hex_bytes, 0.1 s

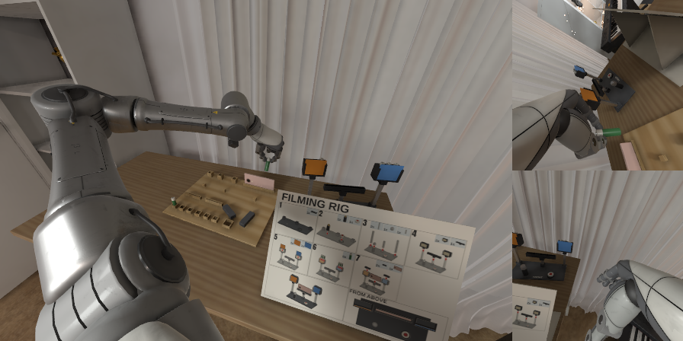R 531 268 206, -26 96 13, 56 4 83, 104, tips 9 -10 133, 25 112 135, 7 113 135, -11 113 131. L 45 349 608, -1 90 44, -99 -6 9, 1, tips 16 -38 134, 18 -62 136, 7 -48 68, -11 -46 61. Base. Head 46 33. Camera 588, 0 55 84, 100 0 0

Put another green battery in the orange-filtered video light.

8008008008008008000008008008008008008008008008008008008007816F67CF7EC74E7C8FFF800800800800800800800800800800800800800800800800800
